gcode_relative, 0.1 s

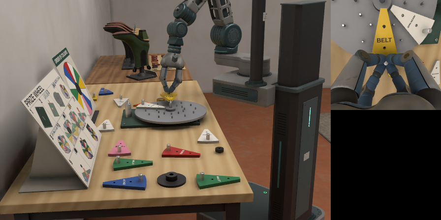R 281 330 93, -1 24 -97, 100 6 0, 6, tips 0 -13 156, 13 0 157, 0 13 157, -13 0 157. Base. Camera -994 1560 552, 69 -65 -30, -69 -72 -3

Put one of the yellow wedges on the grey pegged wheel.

G91 G1 X0.0 Y0.0 Z0.0 A0.0 B0.0 C0.0 S0.0
M100 (index) 0.0 0.0 -1.0
